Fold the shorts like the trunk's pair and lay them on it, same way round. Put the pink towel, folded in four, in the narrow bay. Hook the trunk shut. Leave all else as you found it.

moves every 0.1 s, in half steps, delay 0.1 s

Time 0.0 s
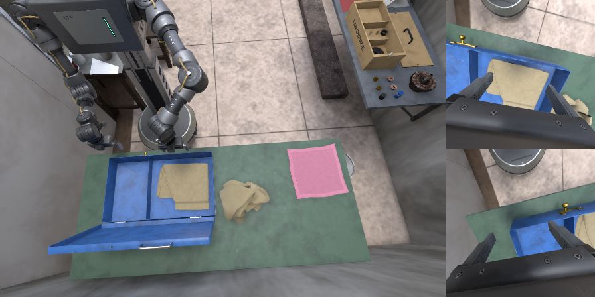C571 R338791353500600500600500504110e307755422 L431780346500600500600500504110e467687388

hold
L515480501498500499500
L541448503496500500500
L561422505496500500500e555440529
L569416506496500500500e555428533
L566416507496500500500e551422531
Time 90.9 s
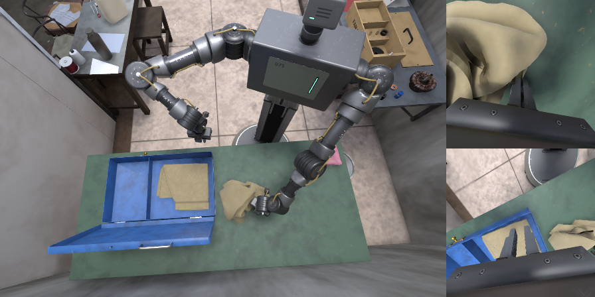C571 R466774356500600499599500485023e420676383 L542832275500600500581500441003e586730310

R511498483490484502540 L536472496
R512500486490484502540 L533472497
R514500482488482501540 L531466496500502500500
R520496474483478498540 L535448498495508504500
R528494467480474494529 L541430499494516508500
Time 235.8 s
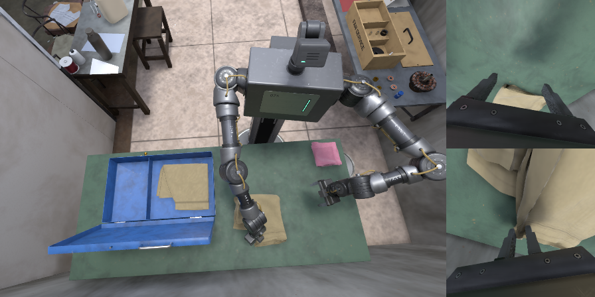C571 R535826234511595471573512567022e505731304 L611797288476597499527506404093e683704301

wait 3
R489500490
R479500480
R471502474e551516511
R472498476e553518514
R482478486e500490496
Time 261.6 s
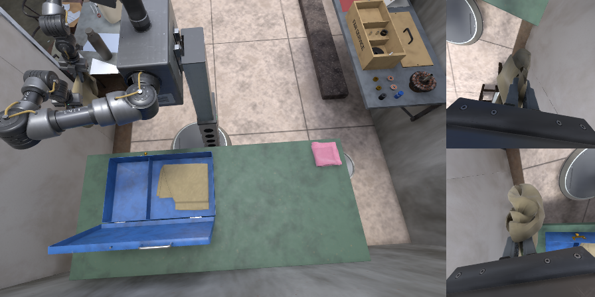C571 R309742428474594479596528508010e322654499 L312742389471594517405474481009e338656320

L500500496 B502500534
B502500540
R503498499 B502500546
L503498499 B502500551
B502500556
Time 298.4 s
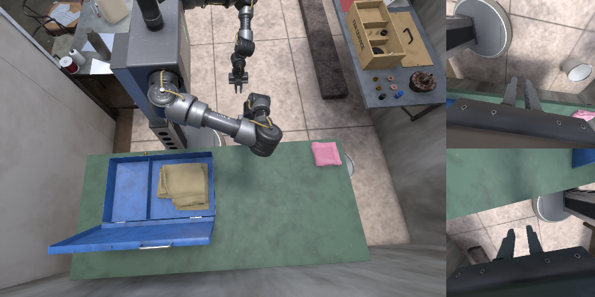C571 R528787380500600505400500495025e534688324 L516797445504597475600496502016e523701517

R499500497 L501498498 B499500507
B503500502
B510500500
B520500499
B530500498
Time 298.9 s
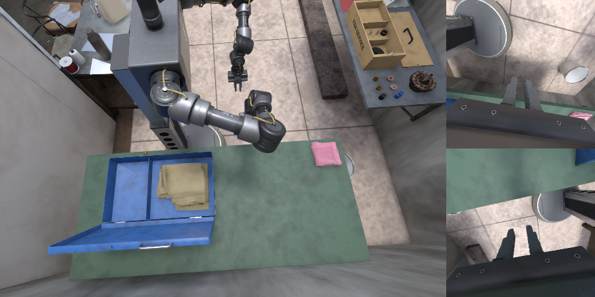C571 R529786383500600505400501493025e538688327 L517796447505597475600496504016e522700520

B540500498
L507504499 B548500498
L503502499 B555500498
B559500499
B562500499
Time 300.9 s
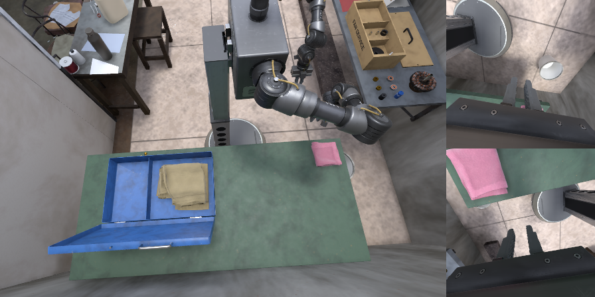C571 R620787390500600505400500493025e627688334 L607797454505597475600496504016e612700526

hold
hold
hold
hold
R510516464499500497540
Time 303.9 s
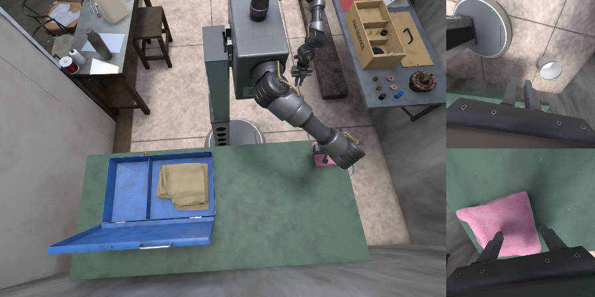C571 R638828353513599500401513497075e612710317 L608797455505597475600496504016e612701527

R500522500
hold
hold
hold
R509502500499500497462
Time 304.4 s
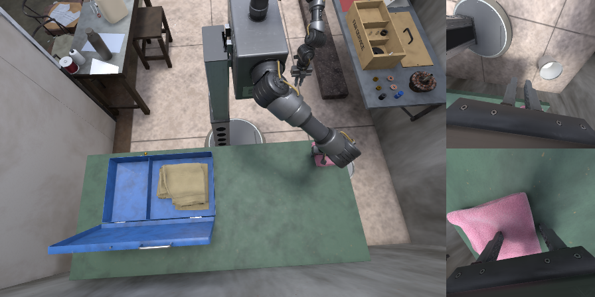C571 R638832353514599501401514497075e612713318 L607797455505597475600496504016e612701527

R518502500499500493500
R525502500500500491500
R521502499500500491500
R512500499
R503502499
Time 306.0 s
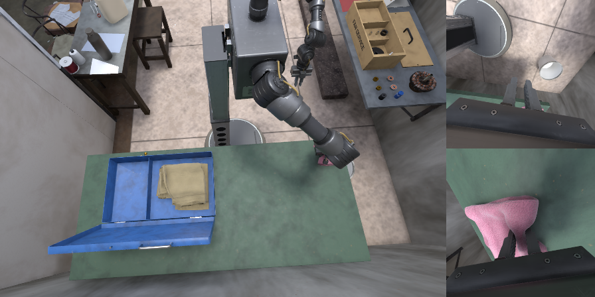C571 R645831353525597501403525497016e611714318 L607797455505597475600496504016e612700527

R501506498500500500492
R499506497500500500492
R499506497499502502493
R499506497499502502493
R499506497500500500493
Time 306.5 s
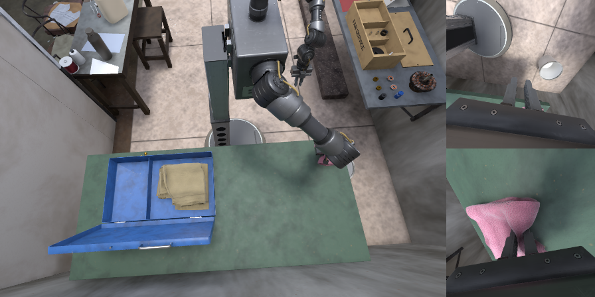C571 R645831353525597500403525498013e611714318 L607797455505597475600496504016e612701527

hold
hold
hold
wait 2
R501490498
R501472498501500498500
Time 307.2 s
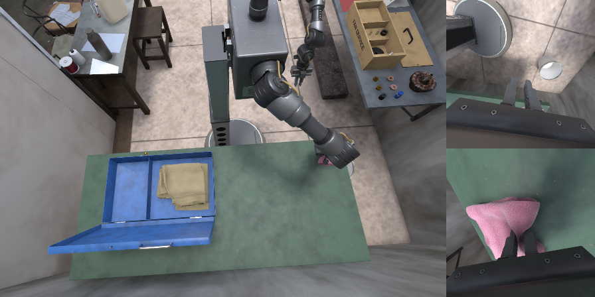C571 R645831353525597500403525497013e611714318 L607797455505597475600496504016e612701527

R503460499500502496500e503470481
R503456499501502494500e503468481
R503454499501500494500
R502458501500500496500
R504472502
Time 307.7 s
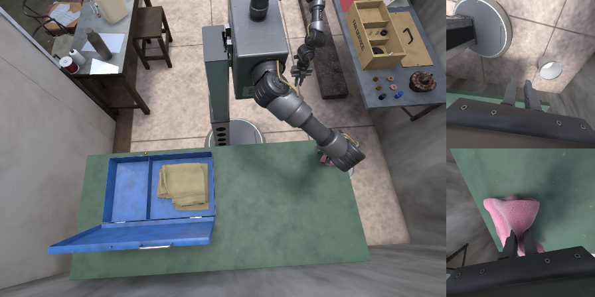C571 R645821353529596501404529498013e611707313 L607797455505597475600496504016e612700527

hold
R501498498
hold
hold
R499498502499500497500
hold
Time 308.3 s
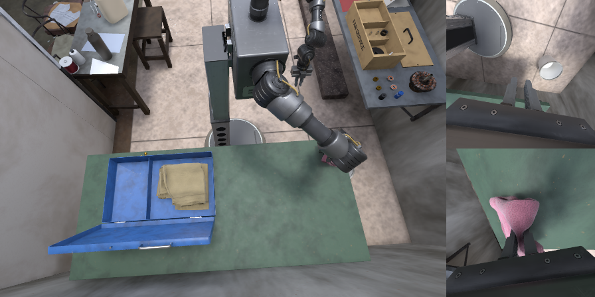C571 R646819353529596501404529498013e611705312 L607797455505597475600496504016e612700527

hold
R500500500501500498500
hold
R502482501
R507456504
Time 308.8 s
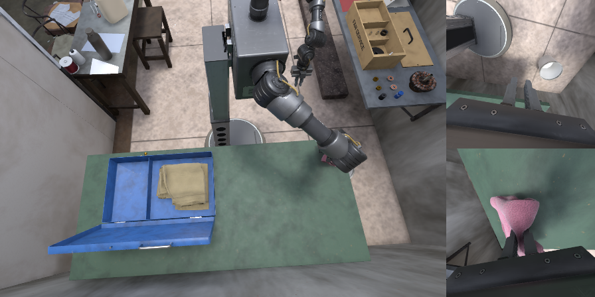C571 R646819353530596501405530498013e611705312 L607797455505597475600496504016e612700527

R510438507
R508434506
R508432506e509454491
R510432507
R499434515500500500500
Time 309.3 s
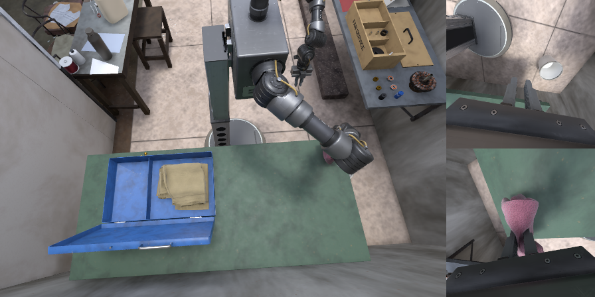C571 R647805354530595501405530497013e612696309 L607797455505597475600496504016e612700527

R482434527499498502500
R469432534499496502500
R467430537499496502500
R466430534498496504500e520454517
R468432535500496504500
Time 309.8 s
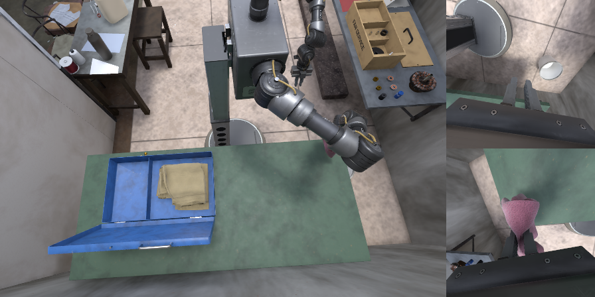C571 R642786362528596501404528495013e616684310 L607797454505597475600496504016e612701527

R468432535500494504500
R467432537
R474450525499496502500
hold
R496496503
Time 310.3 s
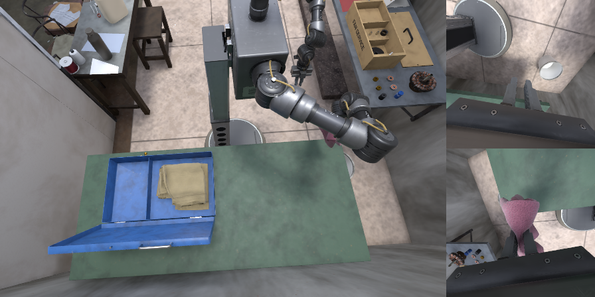C571 R635771369526597502404526492013e619675314 L607797455505597475600496504016e612701527

hold
hold
R500500500499498502500
hold
hold
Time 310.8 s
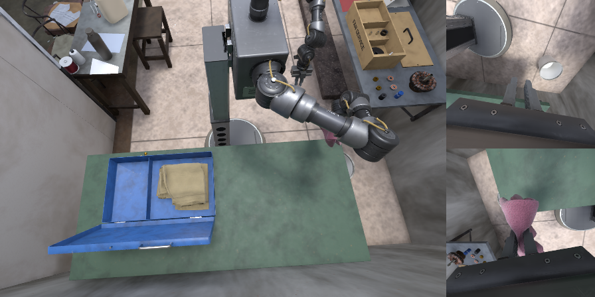C571 R635772369525597502403525492013e620675314 L607797454505597475600496504016e612701527

hold
hold
hold
hold
hold
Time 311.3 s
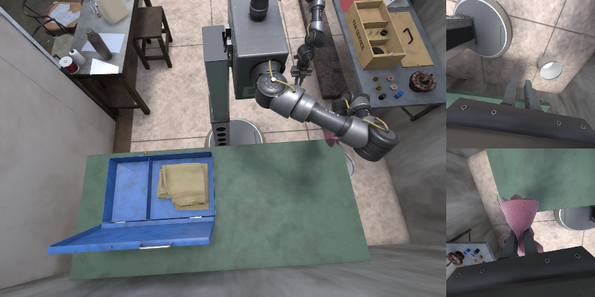C571 R635771369525597502403525492013e620675314 L607797454505597475600496504016e612701527

hold
hold
hold
hold
hold
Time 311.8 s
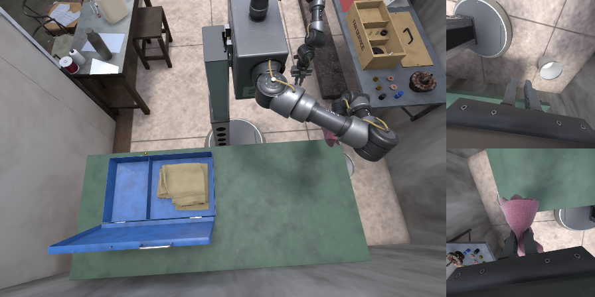C571 R635771369525597502403525492013e620675314 L607797455505597475600496504016e612701527

hold
hold
hold
hold
B498500500
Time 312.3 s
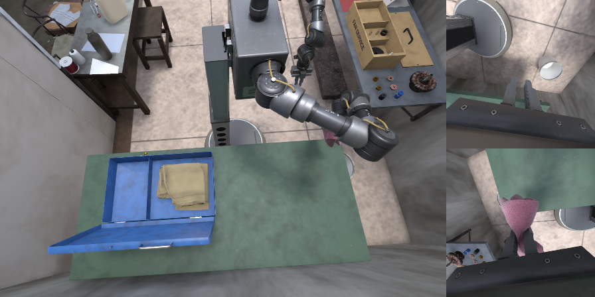C571 R635771369525597502403525492013e620675314 L607797455505597475600496504016e612701527

B491500500
B482500500
B472500500
B463500500
B455500500
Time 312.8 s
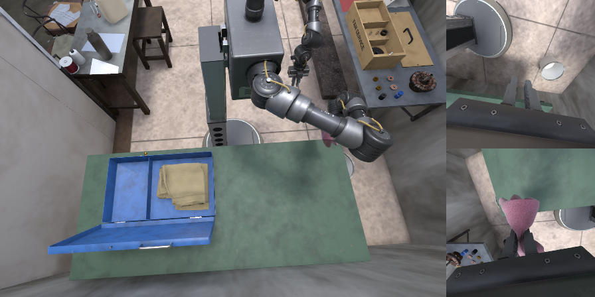C571 R629772369524597502403524492013e612675314 L601797454504597475600497504016e605701526

B448500500
B442500500
B438500500
B434500500
B431500501
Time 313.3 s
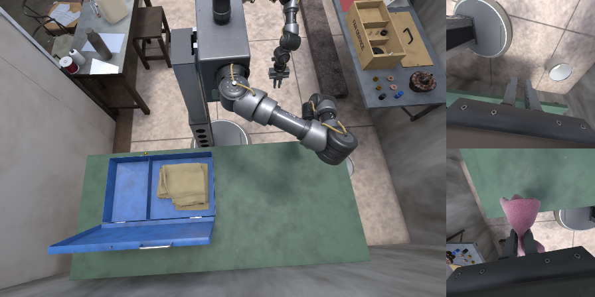C571 R599772366524597502403525492013e584675311 L572797452505597475600496504016e576701524

B432500501
B432500500
B435500500
R502502501500498500500 B439500500
B445500500
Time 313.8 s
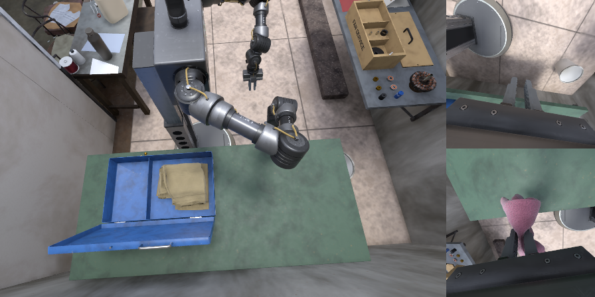C571 R562771363525597502403525492013e547675308 L534797449505597475600496504016e539701521

B450500500
R504500500 B458500500
B466500500
B475500500
B485500500
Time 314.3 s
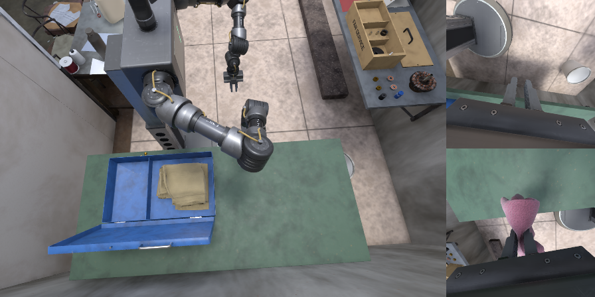C571 R536771361525597502404525492013e521675306 L508796446505597475600496504016e514701519

B494500500
B498500497
B499500491
B499500483
B498500476
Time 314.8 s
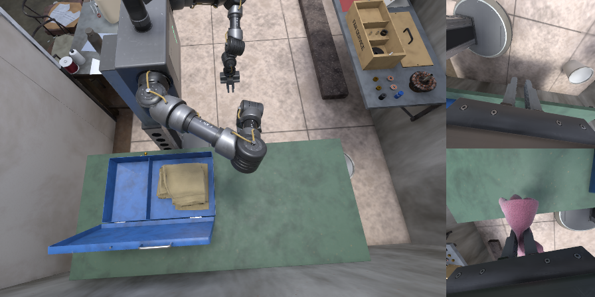C571 R532772360525597502403525492013e516675305 L505797445504597475600496503016e510701517

B497500469
R497500496 B496500463
R499500497500502500500 L501500498 B495500458
B495500453
B494500447
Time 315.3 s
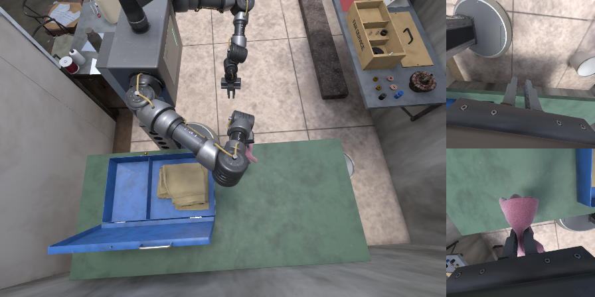C571 R522772345525597499403525504013e499675293 L506797434501597475600496491016e520701505

B494500441
R496500498501504498500 B493500436
B493500432
B492500429
L498500499 B492500425
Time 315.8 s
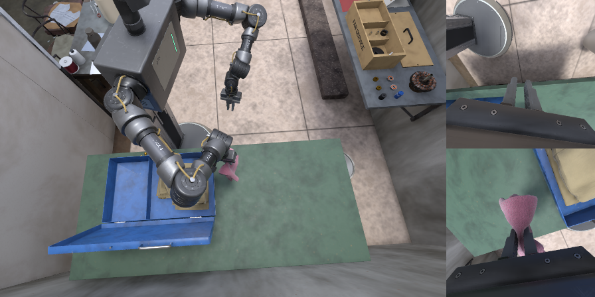C571 R496772320524597492408525529013e456675274 L503797410495597475594496466016e535701471

B491501422
B491501420
B491501418
B491501416
B491501416
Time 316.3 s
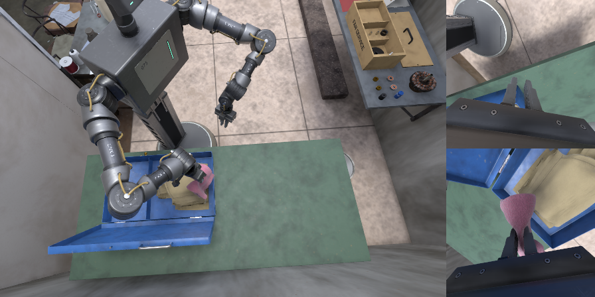C571 R462772302521597486419525553013e416675268 L493797386489597478581496442016e541701440

B491501416
B491501417
B491501417
B491501419
B491501420
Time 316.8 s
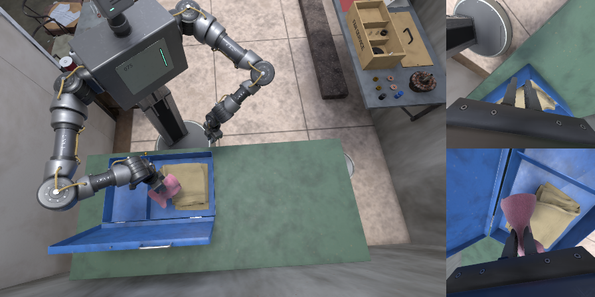C571 R418772293516597480439525576013e363675275 L473797363482597482559496419016e536701399

B492501423
B492501426
B493501431
B493501434
R502498501 B493501437
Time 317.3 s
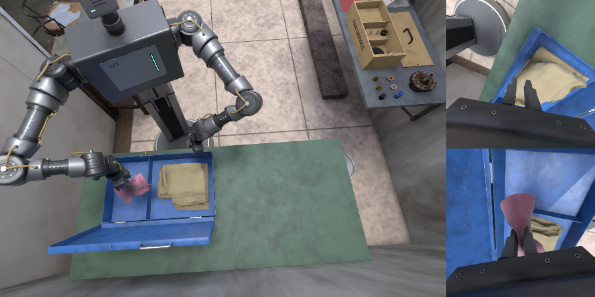C571 R377772297509597477464525590012e320675296 L450797348478597488533496406016e521701365

B494501443
B495501448
B495501453
R503500499 B495501459
B496501466
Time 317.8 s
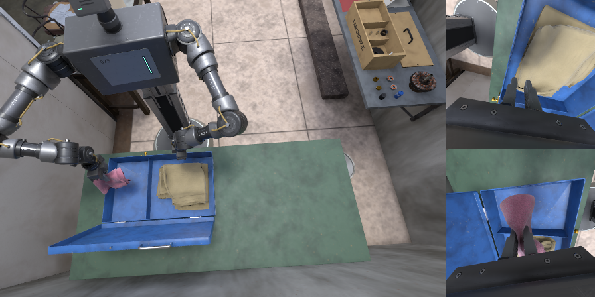C571 R349772308504597475484525595012e293675318 L431797342476597493513496401016e504701343

L504500502 B497501472
B498500479
B499500485
R504500497 B500500492
hold
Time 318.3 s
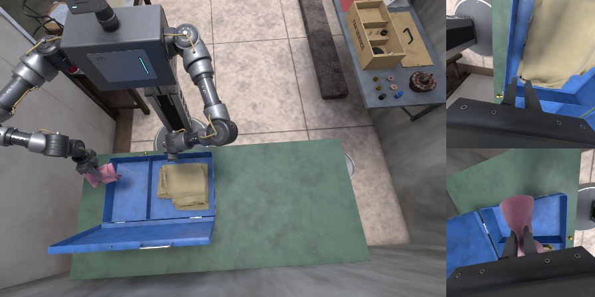C571 R337772315502597475493525597012e282675330 L423797341475597495503496400016e495701335

hold
hold
hold
hold
hold
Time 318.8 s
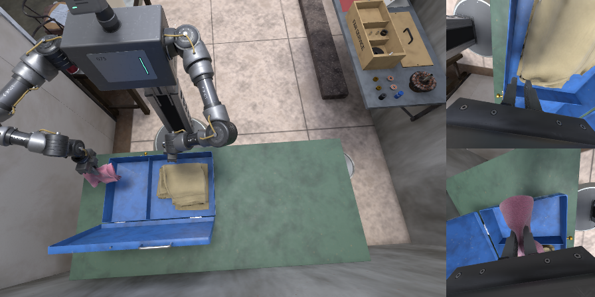C571 R337772315501597475493525597012e282675331 L422797341475597496502496400016e494701335

hold
hold
hold
hold
hold
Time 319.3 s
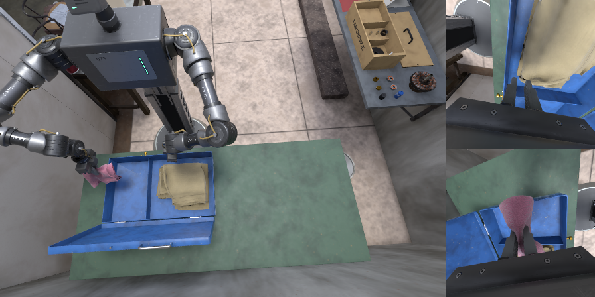C571 R337772314501597475493525597012e282675331 L422797341475597496502496400016e494701335

hold
hold
hold
hold
hold
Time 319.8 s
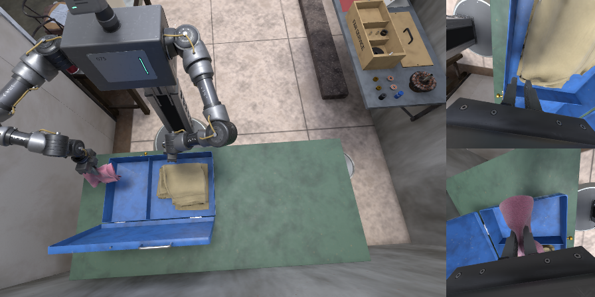C571 R337772314502597475493525597012e282675331 L422797341475597496502496400016e494701335

hold
hold
hold
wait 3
R519510472 L503470472495498502500
R537520442498504499500 L508442446487496502500
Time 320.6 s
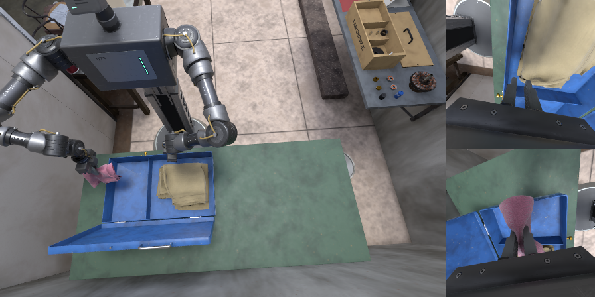C571 R337772314502597475493525597012e282675331 L422797341475597496502496400016e494701335

R549524424496504500500 L511424427485494503500
R550524422 L512426430486494502500
R549524424496504500500 L510424429486494502500e517436493
R547524427495504497500 L509424430485492503500e515436497
R547524427495504497500 L508424432487494504500
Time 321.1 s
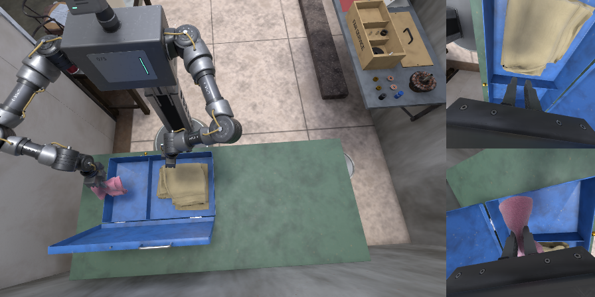C571 R347777298501596473494527596012e294680325 L425780325474595483507485401016e499687333

R542522432 L508430437487494502500
R530514455496504500500e540510487 L507452456490496502500
R512504481e516500495 L503482481
R501500498498502499500e503498499
hold
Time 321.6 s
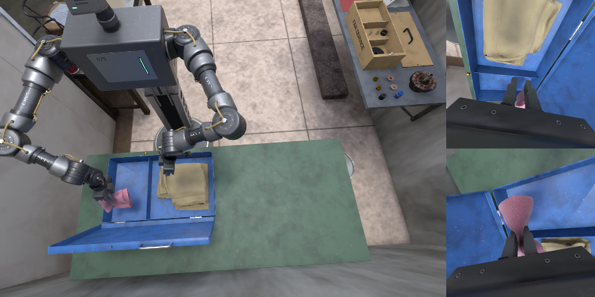C571 R356782284501596471496529595012e305684321 L427767312472593474511476404016e502677333

hold
R500498500498502499500
hold
L502500501
hold
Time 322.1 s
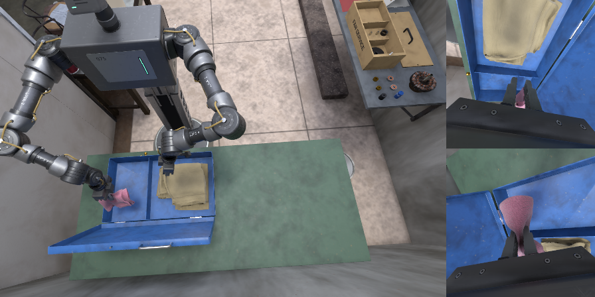C571 R356782284501596470496530595012e305683321 L426767312472592474511476404016e502677333

hold
hold
hold
hold
hold
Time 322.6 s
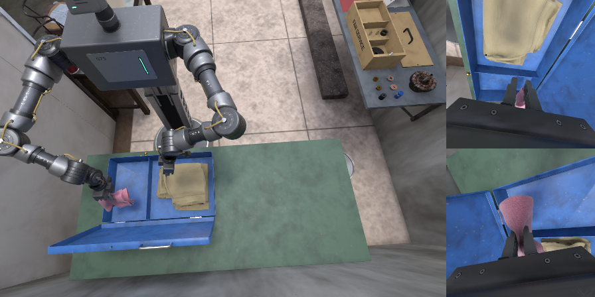C571 R356782285501596470496530595012e305683321 L426767312472592474511476404016e502677333

hold
hold
hold
hold
hold
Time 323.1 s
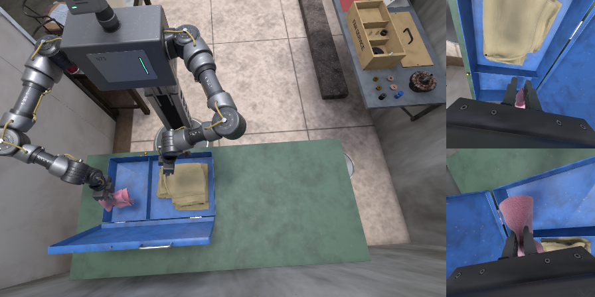C571 R356782285501596470496530595012e305683321 L426767312472592474511476404016e502677333

hold
hold
hold
hold
hold
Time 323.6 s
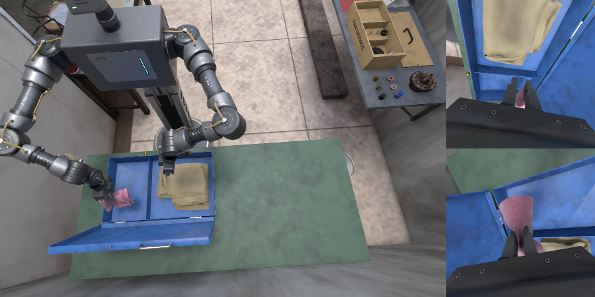C571 R356782285501596471496530595012e305683321 L426767312472592474511476404016e502677333

hold
hold
R502506492496502500500 L498494495498500508540
R501514485494502499500 L496490491498498517540
R503520481491502500500 L497488489496498521540
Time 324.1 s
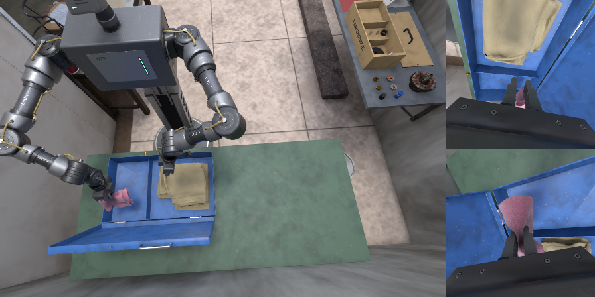C571 R356782284501595470496530595012e305684321 L426766312471592473512476404016e503678334

R505518482491500500500 L497488489496500521540
L497492492497500514540
R498502495 L498496495499500506540
R498500499498502499500 L498498499500500500540
L498498499500500500527
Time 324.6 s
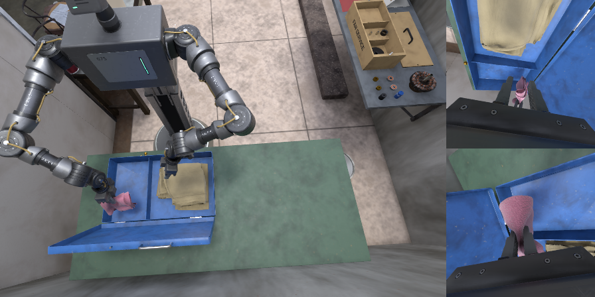C571 R357785281501594466496534594012e306687321 L425764310459587471516476404039e511681338

hold
L502500501
hold
hold
hold
